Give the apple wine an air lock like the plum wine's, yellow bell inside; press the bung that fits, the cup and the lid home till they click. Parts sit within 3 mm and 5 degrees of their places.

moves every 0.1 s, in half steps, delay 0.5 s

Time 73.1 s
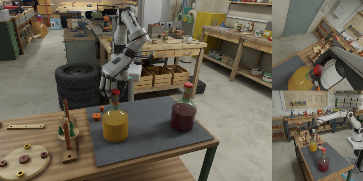C527 R477605446497600503418499443030t521539676i534590678m509590678r486561579l469560572e482529569

R494496503501500492500
R494496501503500493500
R498496500506500497500
R502496500505500503500
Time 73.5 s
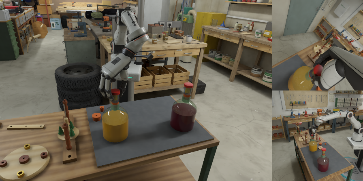C527 R477605446498600504418500443030t521539676i534590678m509590678r486561579l469560572e482529568

R502496502503500506500
R503496504499500504500
R503496506494500503500
R501496508494500499500
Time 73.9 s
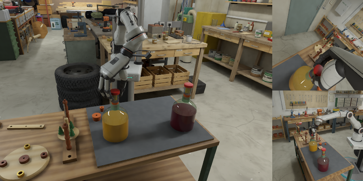C527 R477605446501600506418504443029t521539676i534590678m508590677r486561579l469560572e481530567

R499496506
R497496505499500496500
hold
R496496503502500498500
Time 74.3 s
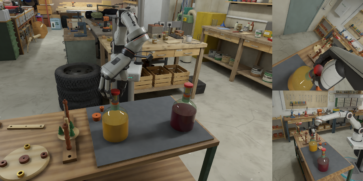C527 R477605446497600504418500443029t521539676i534590679m508590677r486561579l469560572e482530567

hold
R498496502502500500500
hold
hold
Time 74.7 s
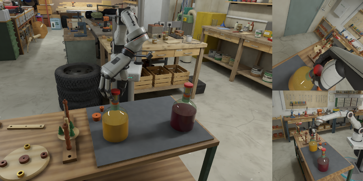C527 R477605446499600503418501443029t521539676i534590678m508590677r486561579l469560572e481529569

R497496505499500496500
R495496505497500492500
R494496503501500494500
R496496503506500499500
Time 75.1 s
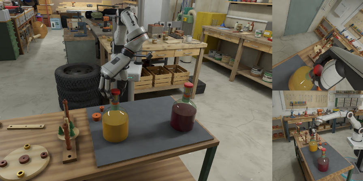C527 R477605446499600504418501443029t521539676i534590678m508590677r486561579l469560572e481529568

R500496500505500503500
R502496502501500506500
R503496504499500504500t503538486i496476491m501484493
R503496506496500501500
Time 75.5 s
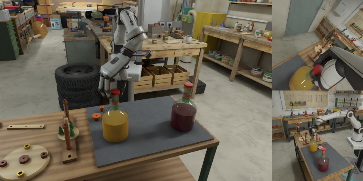C527 R477605446502600504418504443029t521539676i534590678m508590677r486561579l469560572e480528569

R501496506496498499500t504540485i496475490m500483492
R499496506496498499500
R497496505497500496500
hold
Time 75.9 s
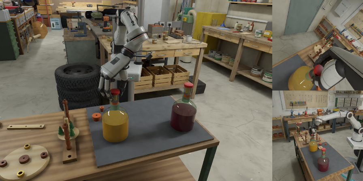C527 R477605446499600504418501443029t521539676i534590678m508590677r486561579l469560572e481530568

R498496502502500498500
R498496502
R498496502502500500500
hold
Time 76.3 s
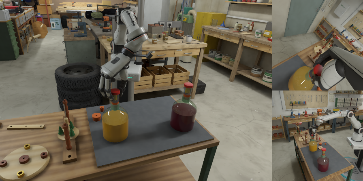C527 R477605446500600501418501443029t521539676i535589678m509590677r486561579l469560572e481528570

hold
Rt503531490i496481493m500487495
Rt501511497i499494498m500496498
Rt500499500i500501500m500501500
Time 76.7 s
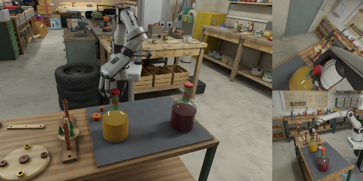C527 R477605446500600503418502443029t521539676i535589678m509590677r486561579l469560572e481528569

Rt500499500i500501500
Rt500499500i500501500m500501500
Rt500498500i500502500m500502500
Rt500495500i500506500m500505500r500499502l500499502
Rt500491500i499512499m500512500l500500504
Rt500494500i499510499m500509500r500497508l500498505
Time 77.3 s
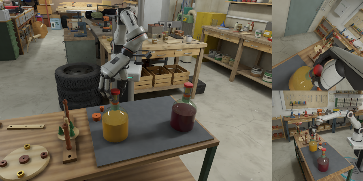C527 R477605446500600503418502443034t521537676i535592678m509592677r486561579l469560572e481528569

Ri499505500r500498506l501497508
R498496502t500499500i500502500m500502500r500499504
R498476502t500494500i500506500m500507500r500500503l501500504
R498452502t500489500i500512500m500512500r500500503l501500502
R503432506t500484500i500516500m500516500r500500503l501500502
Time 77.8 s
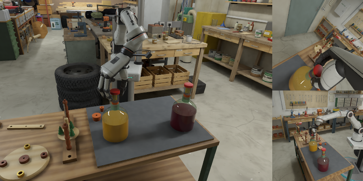C527 R477605446500600503418502443050t521530676i534601678m509601678r486560582l468559575e481528569

R510426512t500487500i500512500m500512500r500500503
R524426520r500500503l501499502
R535434527
R537448528r500499502
